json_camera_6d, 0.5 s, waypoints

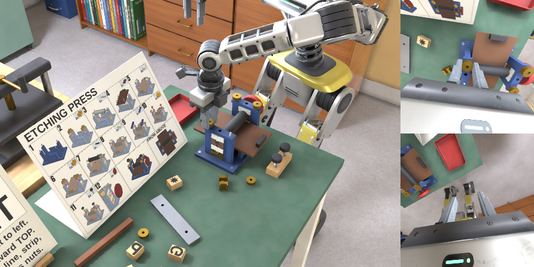R -18 -347 1317, 0 73 68, -65 -51 56, 48. L 26 -34 1198, 0 73 68, 65 -51 56, 24. Base. Camera 1761, 0 -73 -68
{"right": {"position": [-0.018, -0.347, 1.317], "rotation": [-0.759, 0.444, -0.476, -0.651, -0.513, 0.560], "gripper": 0.048}, "left": {"position": [0.026, -0.034, 1.198], "rotation": [-0.757, -0.446, 0.477, 0.653, -0.513, 0.557], "gripper": 0.024}, "base": [0.000, 0.000, 0.000]}

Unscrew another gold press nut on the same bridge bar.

{"right": {"position": [-0.018, -0.347, 1.316], "rotation": [-0.759, 0.443, -0.477, -0.651, -0.512, 0.560], "gripper": 0.048}, "left": {"position": [0.026, -0.034, 1.199], "rotation": [-0.877, -0.329, 0.351, 0.481, -0.594, 0.644], "gripper": 0.000}, "base": [0.000, 0.000, 0.000]}
